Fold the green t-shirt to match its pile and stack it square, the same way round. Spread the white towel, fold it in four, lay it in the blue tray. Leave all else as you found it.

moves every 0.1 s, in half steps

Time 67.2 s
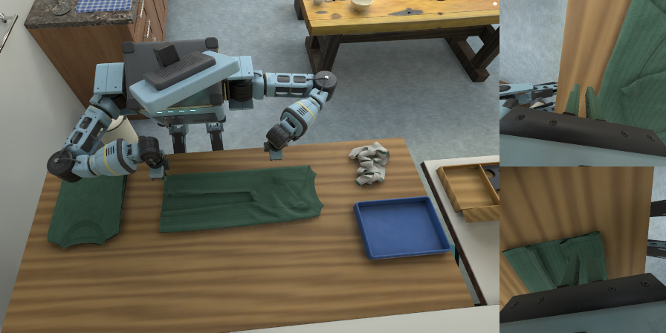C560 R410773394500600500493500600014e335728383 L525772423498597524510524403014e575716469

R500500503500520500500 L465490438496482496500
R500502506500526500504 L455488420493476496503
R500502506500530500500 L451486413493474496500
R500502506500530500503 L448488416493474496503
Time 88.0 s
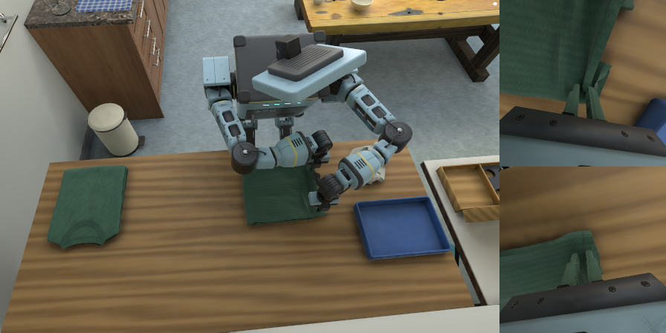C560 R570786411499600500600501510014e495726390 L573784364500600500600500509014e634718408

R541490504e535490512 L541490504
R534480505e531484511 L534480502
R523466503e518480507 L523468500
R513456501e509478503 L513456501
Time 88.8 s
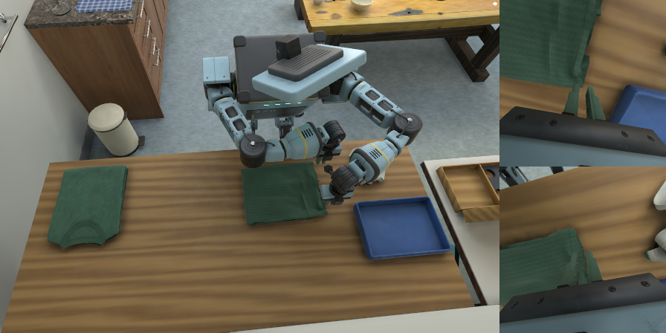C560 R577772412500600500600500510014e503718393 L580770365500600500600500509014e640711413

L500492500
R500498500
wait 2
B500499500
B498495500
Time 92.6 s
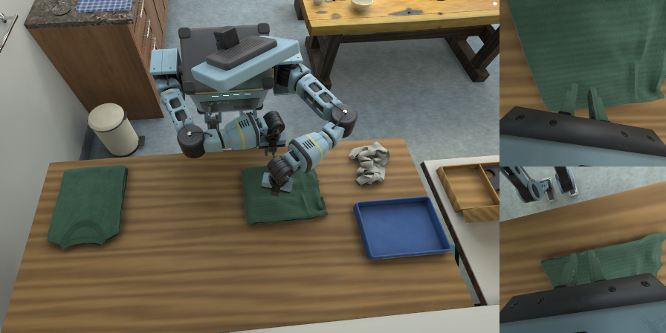C560 R522772422500600500600500510020e448718403 L525770373500600500597500474021e585712422

R486500495 L489500489500536500500
R486500495 L490502490500534500500e486494492
R487502493500500500504 L490502490500534500503
R489502494 L489500489499536501500
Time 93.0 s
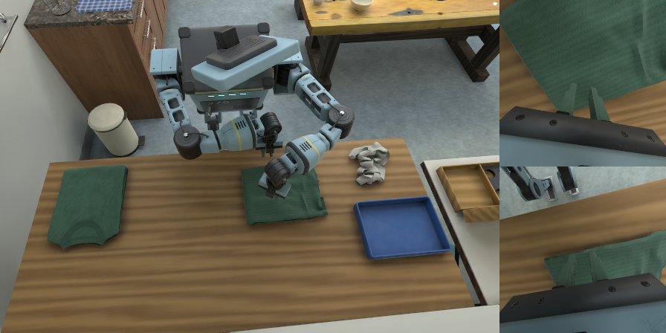C560 R519772420500600500600500510024e445718402 L523770371500600500586500449024e582711420

R489502494 L487502490499536501500
R487502493 L490502490500534500500
R487502493500500500504 L490502490500534500504
R487502493 L489502489500536500500
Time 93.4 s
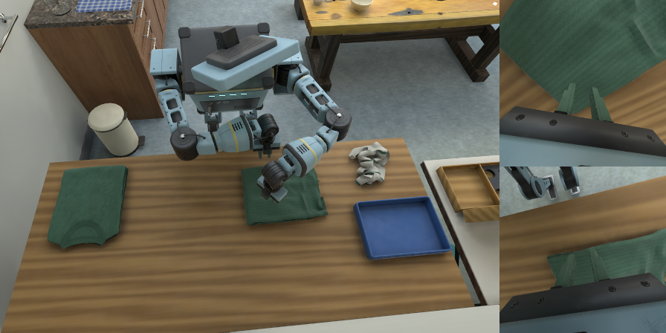C560 R516772419500600500600500510028e442719401 L520770369500600500569500428028e580712419

R489502494 L490502490500536500500
R489504494 L489502492500536500500
R487504493500500500504 L490502490500534500504
R487502493 L490502490500534500500e489498494
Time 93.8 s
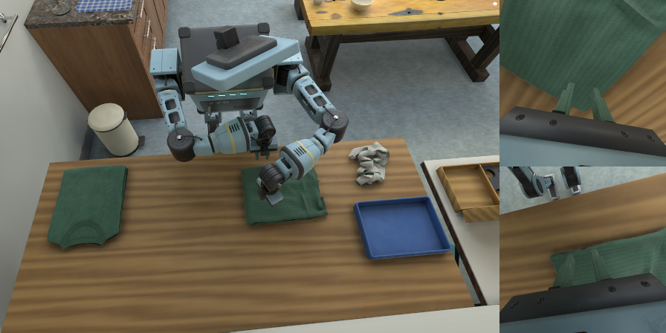C560 R514773418500600500600500510032e439719400 L518771367500600500550500413032e577713417

R489502494 L490502490500536500500e489498494
R489502494 L490502490500536500500e484498493
R489502494500500500503 L489502492499534501503
R489502494 L490504490499534501500
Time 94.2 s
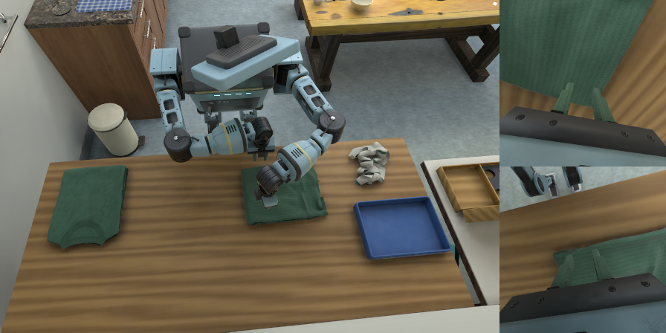C560 R511773417500600500600500510035e436719399 L516771364500600500522500402035e574713416

R490504493 L490504490500536500500
R490502493 L489502492500536500500
R489502494500500500503 L489504492500536500503
R489504494 L489504492500536500500
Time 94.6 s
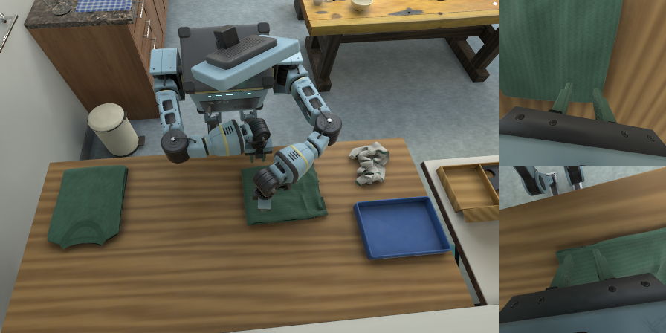C560 R509774415500600500599500510038e433720399 L514772363500600500497500400038e571714414

R490504493 L491502492500534500500
R490504493 L491504492500534500500
R490504493 L490504490500534500503
R489504494 L489504492500536500500e486496495
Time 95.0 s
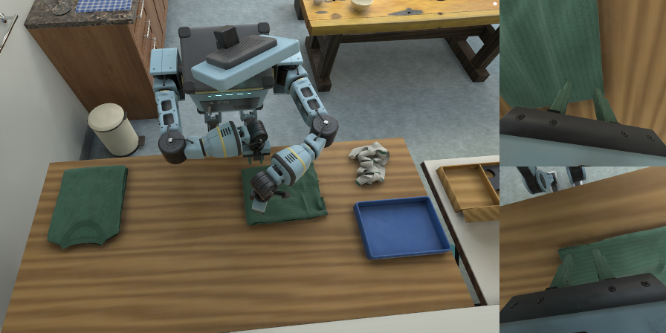C560 R506775414500600500600500510038e431720398 L511773360500600500467500406041e568715413

R489504494500500500504 L489504492500536500500
R490504493 L491504492500534500500
R490504493500500500503 L491504492499534501500
R490506496 L491506492499536501500
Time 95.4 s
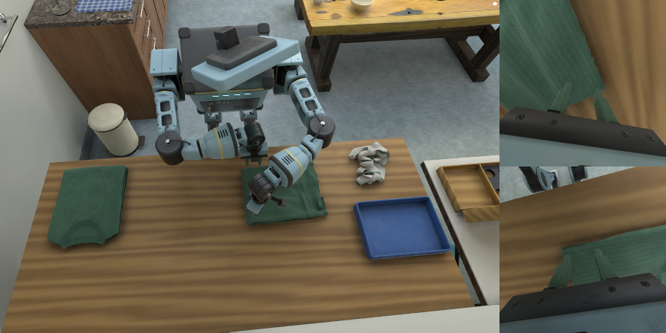C560 R504776412500600500600500510042e428721398 L509774359500600500443500418041e565715412

R490504496 L489506492500536500504
R489504494 L489506492500536500500
R490506493500500500503e490496499 L491506492500534500500
R491506494 L491506492500534500500
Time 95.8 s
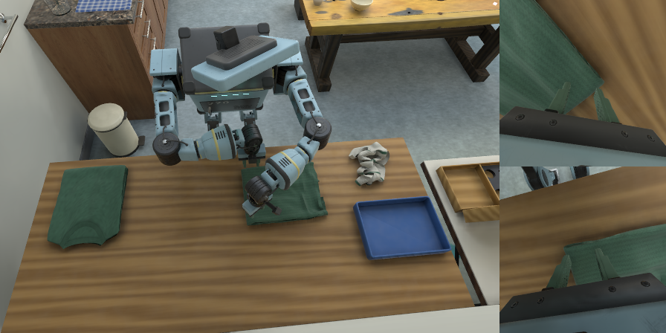C560 R501777411500600500599500510045e426721397 L507775357500600500423500437045e562717411

R491506494 L490506493500536500500
R491506494 L490506493500536500500
R491506494 L491506492500534500503e490498499
R491506494 L490506493499534501500e487496496
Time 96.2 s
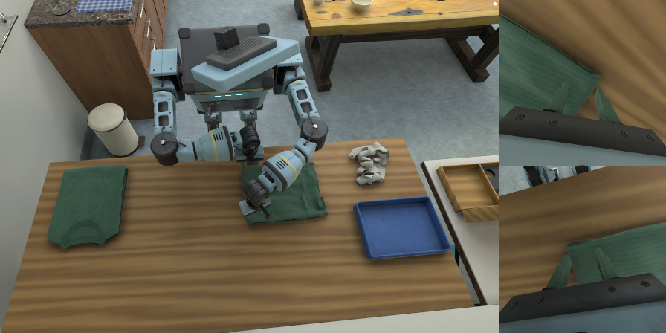C560 R499779410500600500600500510045e424722397 L505777355500600500408500460048e559717410

R489506494500500500504 L490506493499536501500
R490506496 L490506493500536500500
R491508494 L491508494500534500500
R494504494 L494504494500524500500
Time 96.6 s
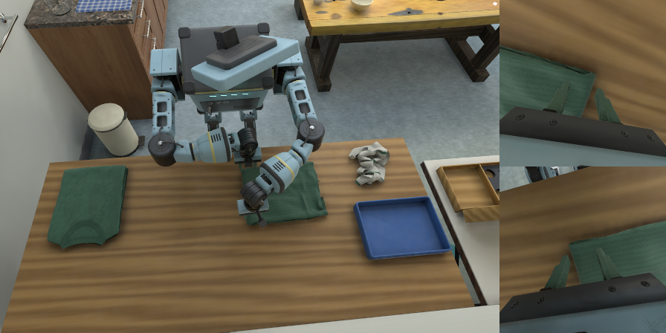C560 R497780409500600500600500510049e422723397 L503778354500600500401500483048e556718410

R497502497 L496502496500516500503
hold
hold
hold
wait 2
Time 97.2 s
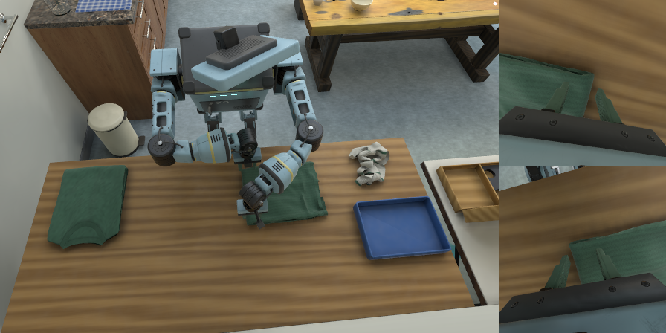C560 R497780409500600500600500510049e421723397 L502778353500600500400500490051e555718410

R492512500501500490500 L501512499500500489500
R484522499503500480500 L504522499501500479500
R487528499501502484500 L499528499501500484500
R496530499 L499530499
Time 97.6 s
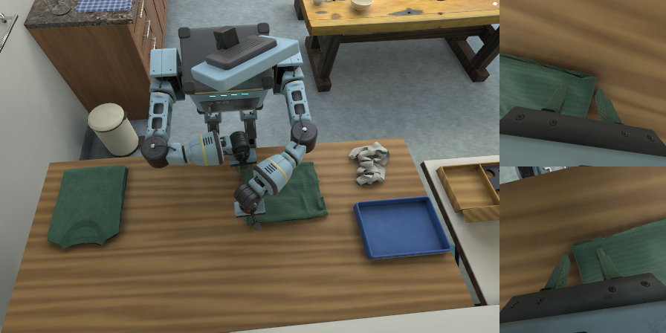C560 R495784408510600501599490509049e414727397 L502782353510600501401510490051e549720409

R503530500 L501530501
R503526500 L501526501
R500520500 L500520500
R500516500 L500516500
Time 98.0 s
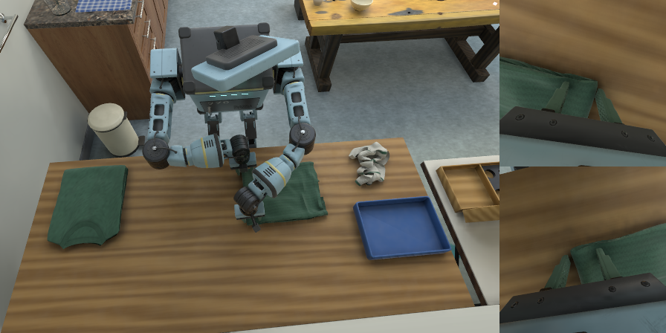C560 R495790408510600501599490509049e414730397 L503788353510599501401510490051e549723409

R500512500 L500514500
R500510500 L500512500
L500508500500500500497
L500506500501500501509
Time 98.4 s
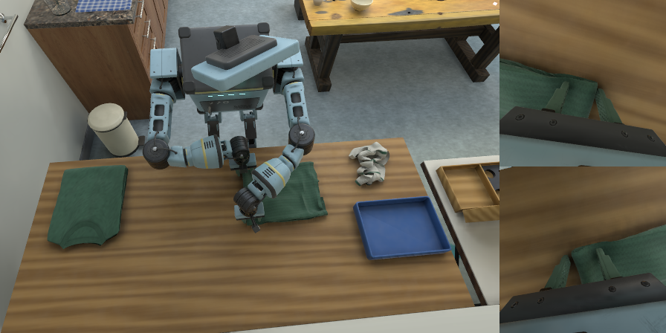C560 R495791408510599501599490509049e413731398 L503789353510599500401510490048e548724409

hold
hold
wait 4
R501504499 L503506500
R504504499501500501495 L506506500500500500493
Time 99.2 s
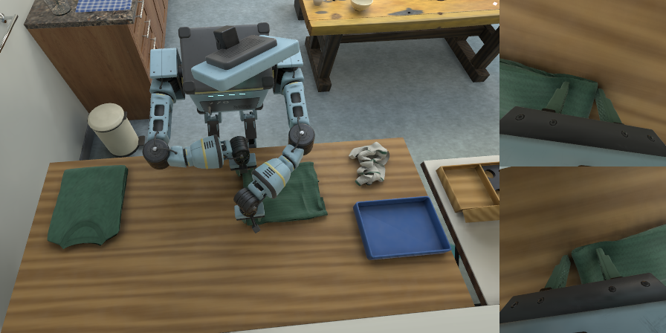C560 R495791408510599501599490509049e414732398 L503789353510599501401510490049e548724409

R507504501 L507506501
R507504501500500500493 L507504501501500501494
R506504500 L506504500
R506504500500498503493 L506506500500500503494
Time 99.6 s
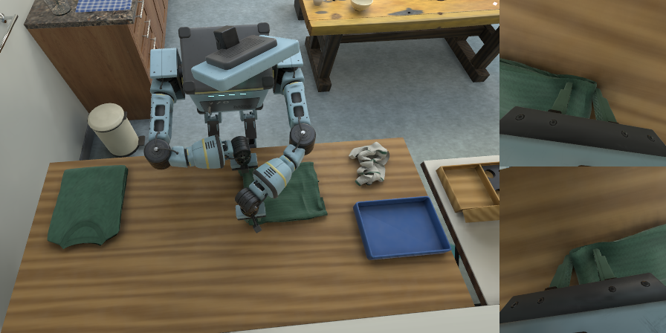C560 R497791409511599501599489509039e415732398 L504789353510599501401511490039e549724409

R506502500 L508506500
R506504500499500501494 L507506501500500500493e506494500
R506504500 L507506501
R504504501501500501494e507494499 L507506501501500501493
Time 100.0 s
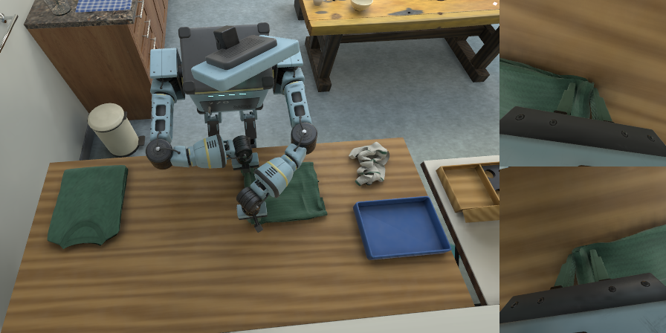C560 R498791409510599500599490510024e416732398 L505789353511599501401511490024e551722409

R506504500 L508506500
R506504500500500500493 L507506501501500501493
R504504501 L507506501500500500500
hold
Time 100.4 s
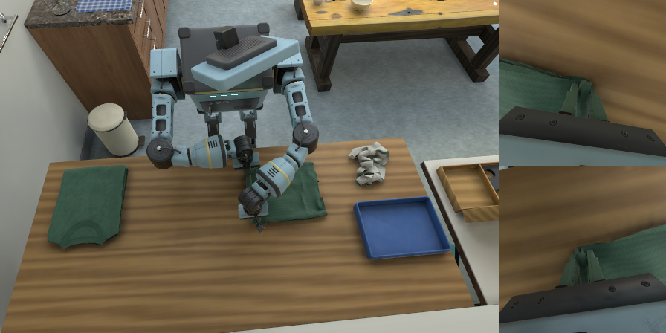C560 R499791409511599501599489510017e417731398 L506789354510600501401510491019e552722409

R503504500
R503504500501500501493 L506506500500500500490
L506506500500500500490
L503508500500500500497
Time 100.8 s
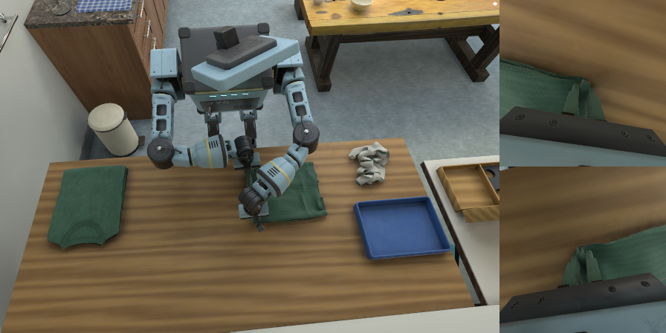C560 R499791409510599501599490510013e418731398 L507789354510600500401510491014e553722410

R500504500500500500493 L503508500500500500493
R500504500500500500493 L503506500501500501492
R500504500500500500495 L503506500501498501494
R500504500500500500495 L504506499501498499494
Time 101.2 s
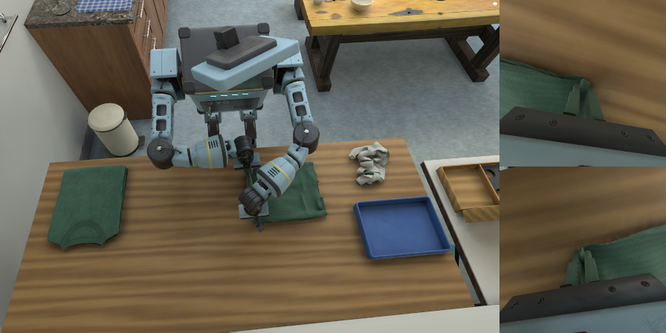C560 R499791409510599501599490510008e418731398 L506789354509600501401509490012e553723410

L504506499501500499494
hold
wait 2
R503496500500500503500 L503498500499500501500
R504486501500500506500 L504490501499500504500
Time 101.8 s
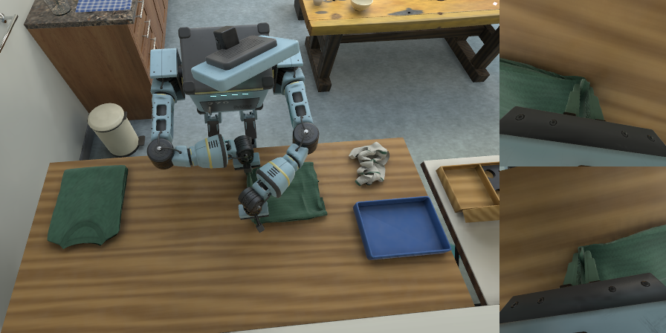C560 R499791409510600501599490510008e418730397 L506788354509600501401509490011e553722410

R507474501499498507500 L506476500500498506500
R507464501499498507500 L504464499500498508500
R504458501500498508500 L500458500500498508500
R504458501500498508500 L500458500499498507500
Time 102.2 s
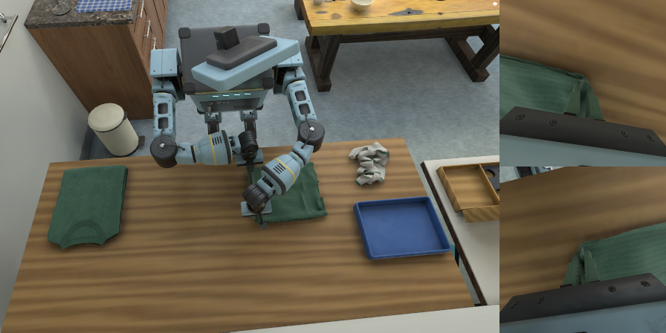C560 R501783409504600500599496511008e422726397 L507782354504600501401504489010e557720410

R503456500499498507500 L501458499499498507500
R500458500500498506500 L501458499500498506500
R497458500500496503500 L501456499500496503500e509476503
R496460499500494500500e499472499 L501458499500496500500e501472501
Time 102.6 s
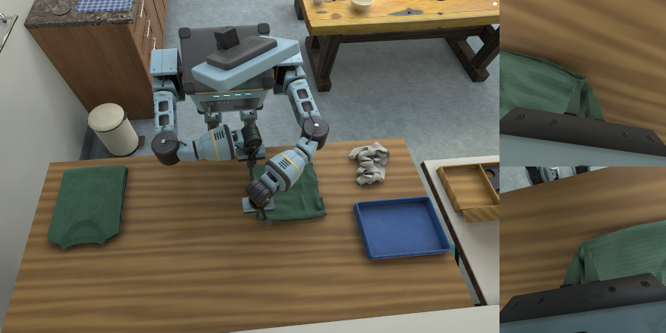C560 R501774409500600500599500513008e425720397 L508772353500600500401500487010e559715411

R494458497500494500500 L501458499500496500500
R491458497 L500458497500494500500
R489460497501496501500 L503460497500494500500
R489462494500494500500 L501462496500496500500
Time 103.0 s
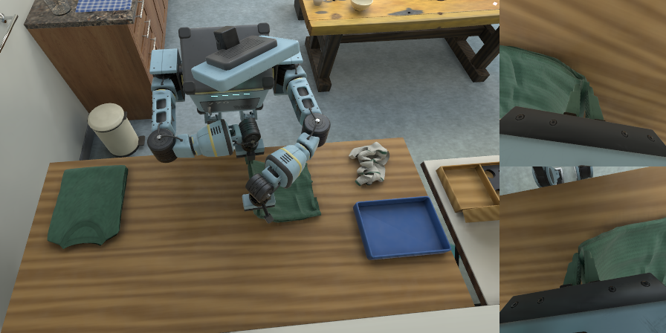C560 R499764408500600500599500516008e423715397 L508763353500600500401500483010e559710411

R493472496 L503472497500496500500
R494482497 L500482497
L500492500
hold
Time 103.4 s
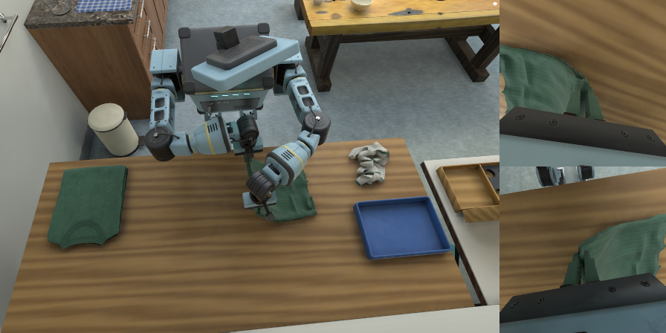C560 R498760407500600500598500518008e422712397 L508758353500600500402500482010e559708411

hold
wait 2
R499500501500498500500
hold
R501500501
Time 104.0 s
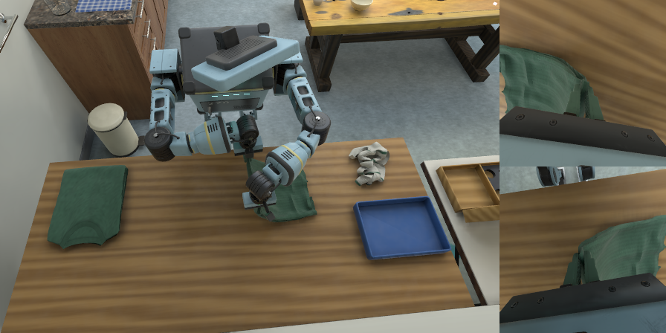C560 R498760407500600500598500518008e422712397 L508758353500600500402500482010e559708411

hold
hold
hold
R493490496499496501500 L503490497499496501500
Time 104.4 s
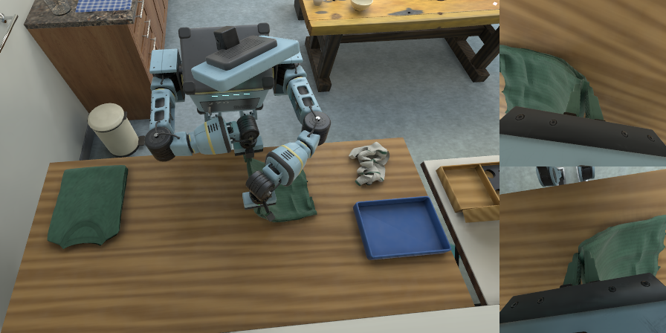C560 R498760407500600500598500519008e422713397 L508758353500600500402500481010e559708411

R483476492499490501500 L506476497499490501500
R474462486497482500500 L510462496497482500500
R466452481496478501500 L511452494497476500500e504468504
R464448479496474501500e467470502 L514448494496474501500
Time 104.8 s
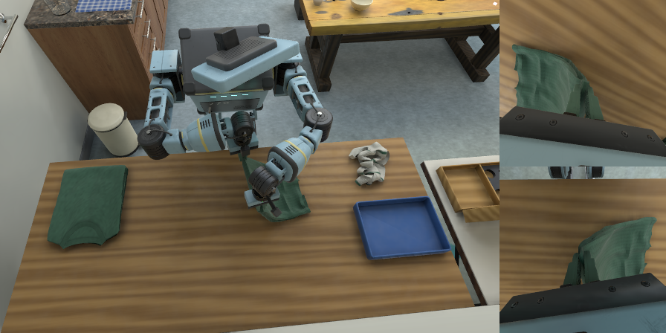C560 R492751404500600498595501532008e418709396 L510750352500600498406499467010e560704412

R463448478496474501500e465460505 L514446494496474501500
R464448476496474501500e461448509 L513446496494474500500e503482503
R464454476496474501500e463454509 L511456497496474499500e504484507
R467454474496474501500e466466509 L510454498496474501500e503472506
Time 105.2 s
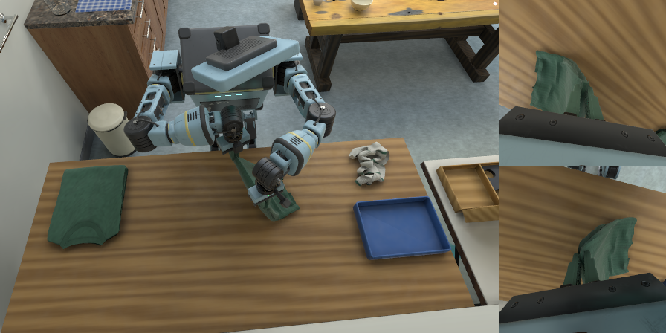C560 R485741399500600494587503548008e409699398 L513740351500600494413497451010e561699413

R467456474496472501500e468468510 L508456497496472501500
R469462472496472501500e468464513 L507464499496472501500
R470464471493474501500e470468513 L504464499494474500500
R470466471492476503500 L503464500493476501500
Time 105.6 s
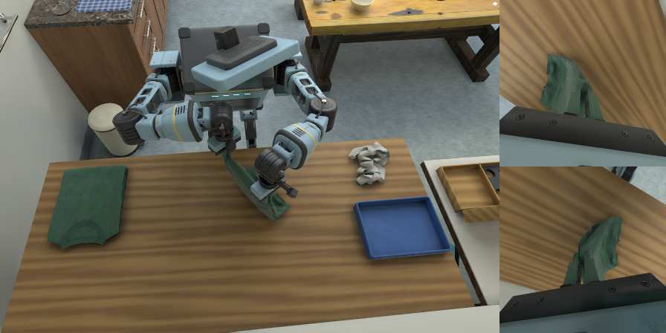C560 R478732393501600491575506565008e402692401 L514731351500600491425494435010e561693414

R471466469490476504500 L501468501492476503500
R471468466490474504500e476476513 L503468503490474504500
R470470468490474504500e472468517 L503470503490474504500
R471470466490476504500e473474516 L501472504490476504500
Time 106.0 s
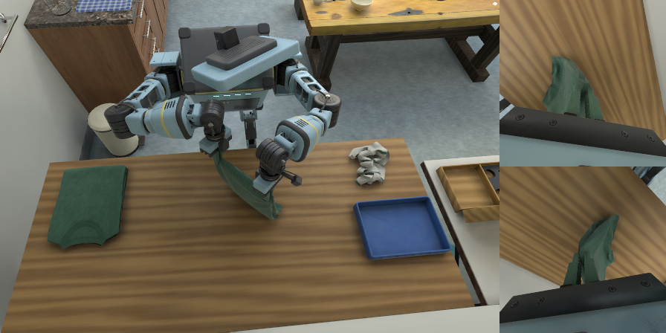C560 R471725386500599484561513578007e397687403 L515724351500599484439487422010e564690416

R473472465490476504500 L500472506490476504500
R474474464490474504500 L503474506490474504500
R474474464490476504500 L504476507490474504500
R478476462490476504500 L501476507490476504500
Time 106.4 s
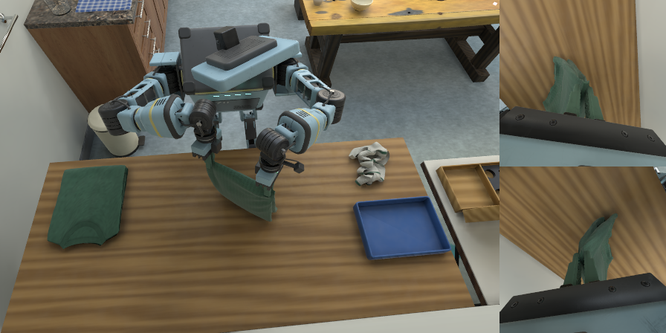C560 R465719376501597476543521588007e392686405 L515717353500597475457478412010e567687418

R481478462490474504500 L501478507492476503500
R484480462490474504500 L503480506492474503500
R488482461490476504500 L501482504490474504500e507482510
R492482462489478506500 L500482503489476506500
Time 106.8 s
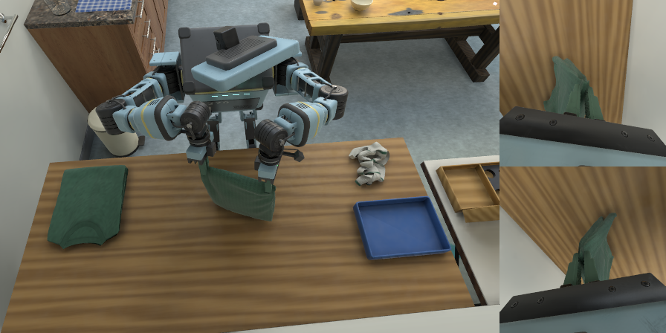C560 R462714368502595469525529592007e390686406 L515713354503595469476470408010e569684420

R492482459486478509500 L500482503489478509500
R494484458486478509500 L497484503487480510500
R495484459486478509500 L496484501487478510500
R495484459487478510500 L496484501487478510500
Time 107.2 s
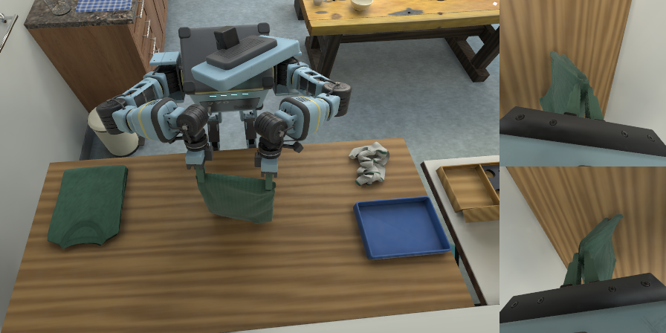C560 R460711360502592461509539592007e391685406 L515709354502592461491462408010e571682422

R495484456487478510500e503492503 L494484503487478510500
R497486455486478509500e503492503 L493484501487478510500
R497486455486478509500 L493486501487478510500
R497486455487478510500 L492486500486478509500
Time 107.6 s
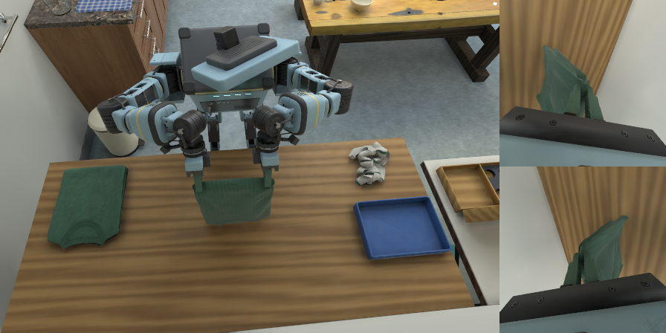C560 R459708348503588452488548587007e392684406 L513706355503588452512452413010e572681424

R497486455486478509500 L492486500486478509500
R498490453486478509500 L492490500487480510500e500488506
R499492455487480510500 L492492500489480509500
R500494466490486507500 L494494500490484507500
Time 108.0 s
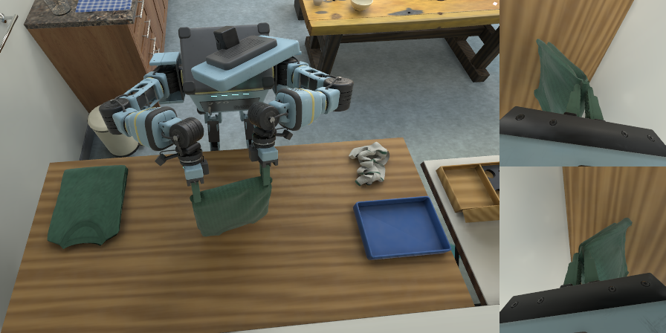C560 R459706338504583445471554579007e393685405 L511704355505583444529445421010e572679425

R501496479493490504500 L497498500494490506500
L500498500
hold
R500500500
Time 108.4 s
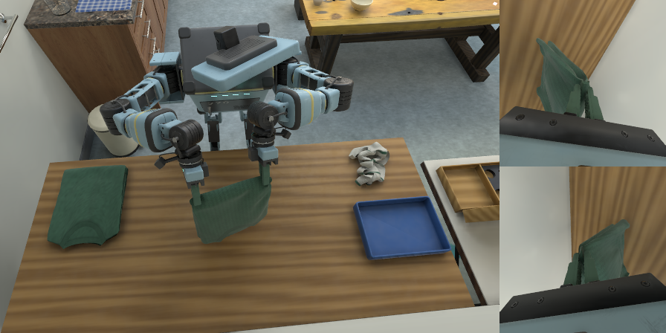C560 R459705337505582443468555577007e394685405 L511703355505582443532445423010e572679425

hold
hold
hold
hold
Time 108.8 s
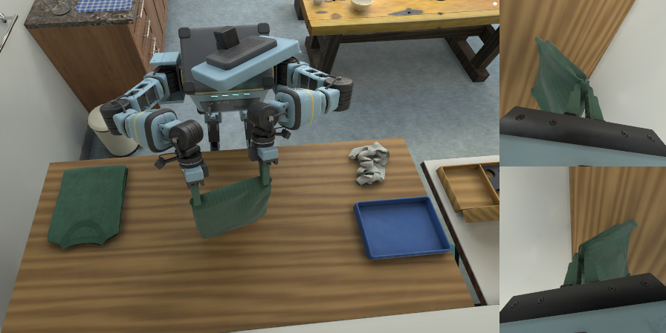C560 R459705336505582443468555577007e394685405 L511703355505582443532445423010e572679425

hold
hold
hold
hold
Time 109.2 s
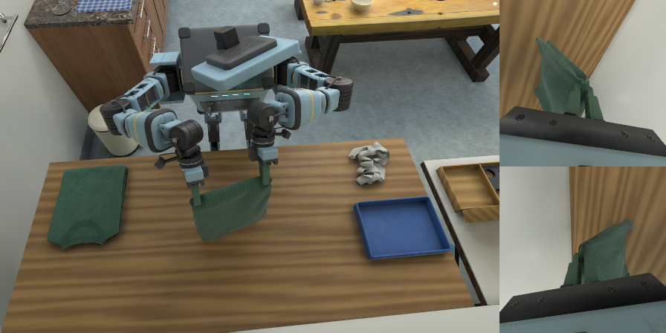C560 R459705336505582443468555577007e394685405 L511703355505582443532445423010e572679425

hold
hold
hold
hold
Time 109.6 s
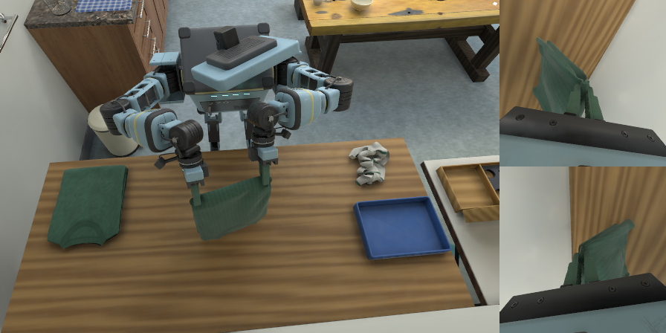C560 R459705336505582443468555577007e394685405 L511703355505582443532445423010e572679425

hold
hold
hold
hold
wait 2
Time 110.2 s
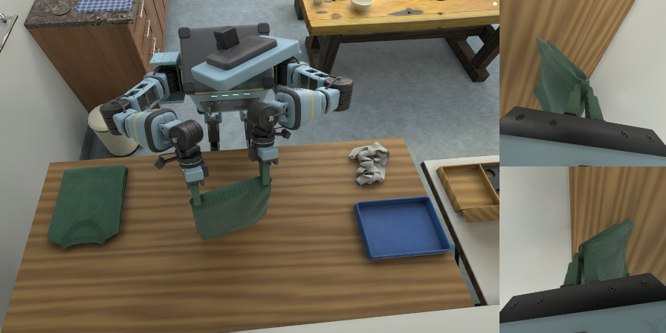C560 R459705336505582443468555577007e394685405 L511703355505582443532445423010e572679425

hold
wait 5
R501494496497500500500 L501496496497500500500
R503490489496500499500 L503490489494500500500
R505486480493500499500 L504486482490498499500
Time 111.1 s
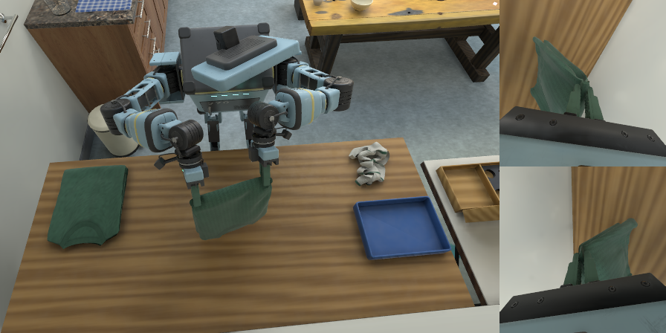C560 R459704335505581441469557576007e394685405 L512702353505581441532443425010e572678425

R505482474490500499500 L504482476490498499500
R507480473487500499500 L507480473489500500500
R508480474487498499500 L507480473487500499500
R507484482490498499500 L505486480490500499500
